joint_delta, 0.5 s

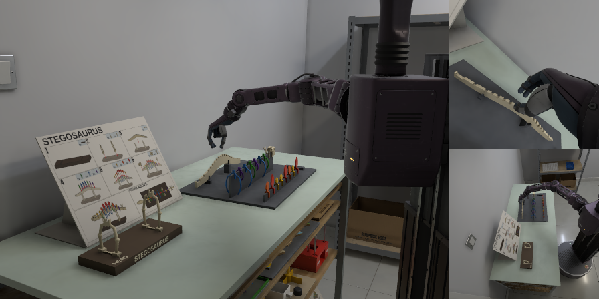R joints 105 84 -116 61 98 -44 0, 444 -628 140, 0 1 -100, 91 -41 -1, 19, tips 13 23 104, 20 55 106, 5 55 106, -8 34 55, -18 33 50. Torso joints 666. Base. Camera 359 913 474, 4 -97 -22, -100 -4 0

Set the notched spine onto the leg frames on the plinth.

R393455511352690548322501t500500500i500500500m500500500r500500500l500500500 B500500500
